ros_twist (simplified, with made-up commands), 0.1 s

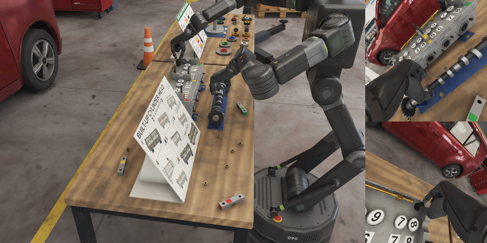R 670 -181 168, 3 0 -100, 98 -19 3, 3, tips 15 33 125, 16 57 126, 6 43 74, -10 40 67, -22 39 59. L 426 81 111, 0 0 -100, -99 14 0, 27, tips 15 -17 124, 15 -76 125, 6 -44 74, -10 -40 66, -21 -39 59. Base. Camera 329 1465 860, 16 -82 -55, -98 -18 -1

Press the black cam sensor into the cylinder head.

right_twist: {linear: {x: -0.004, y: 0.000, z: -0.019}, angular: {x: 0.00, y: 0.00, z: 0.00}}
right_gripper: {position: 0.000}
right_thumb: {thumb_x: 0.000, thumb_y: 0.015, thumb_z: 0.000}
right_index: {index_x: 0.001, index_y: -0.012, index_z: -0.005}
right_middle: {middle_x: 0.000, middle_y: 0.000, middle_z: 0.000}
right_ring: {ring_x: 0.000, ring_y: 0.000, ring_z: 0.000}
right_little: {little_x: 0.000, little_y: 0.000, little_z: 0.000}
left_twist: {linear: {x: 0.000, y: 0.000, z: 0.000}, angular: {x: 0.00, y: 0.00, z: 0.00}}
left_gripper: {position: 0.027}
left_thumb: {thumb_x: 0.000, thumb_y: 0.000, thumb_z: 0.000}
left_index: {index_x: 0.000, index_y: 0.000, index_z: 0.000}
left_middle: {middle_x: 0.000, middle_y: 0.000, middle_z: 0.000}
left_ring: {ring_x: 0.000, ring_y: 0.000, ring_z: 0.000}
left_little: {little_x: 0.000, little_y: 0.000, little_z: 0.000}
cmd_vel: {linear: {x: 0.000, y: 0.000}, angular: {z: 0.00}}
